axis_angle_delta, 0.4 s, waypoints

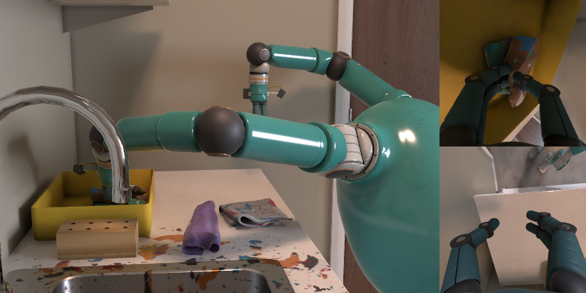R 488 -55 148, 0 0 -100, -68 74 0, 45, tips 0 -32 146, 12 31 146, -12 30 146. L 575 451 49, 49 -48 -73, 52 -51 68, 0, tips 0 8 144, 12 -9 146, -12 -8 146. Base. Camera -451 1310 412, 61 -77 -18, -78 -62 -1

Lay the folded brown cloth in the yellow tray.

right gripper: 4.5; thumb: 0.0 0.0 0.0; index: 0.0 0.0 0.0; middle: 0.0 0.0 0.0
left position: -0.8 0.7 -0.1; thumb: 0.0 -0.8 -0.4; index: 0.0 0.6 -0.2; middle: 0.0 0.6 -0.2
base: 0.0 0.0 0.0
